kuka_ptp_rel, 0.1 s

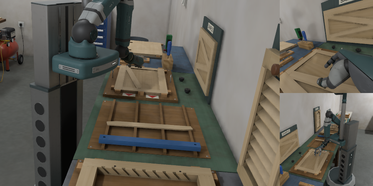R joints -84 43 138 -56 63, 74 483 91, -48 56 -68, 78 62 -4, 24, tips 15 20 125, 16 74 126, 6 44 74. Torso joints 692. Base. Camera 905 -1125 643, -40 84 -37, 88 46 8

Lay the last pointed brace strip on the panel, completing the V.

GRIP(23.7)
SET_base({forward -1.3, left 0.0, turn_left -0.28})
